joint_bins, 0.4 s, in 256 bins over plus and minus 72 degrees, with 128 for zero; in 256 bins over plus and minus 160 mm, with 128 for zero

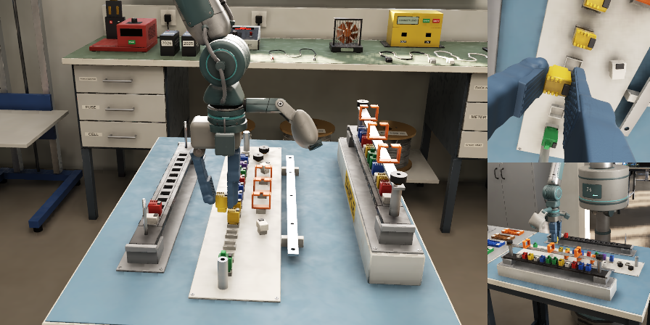R joints -5 70 82 0 26 86, 638 57 73, 1 0 -100, 98 18 1, 21. Torso joints 478. Base. Camera 874 -800 504, -22 90 -38, 97 24 1

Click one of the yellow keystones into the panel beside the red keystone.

125 115 160 128 109 131 0 128 128 128 128
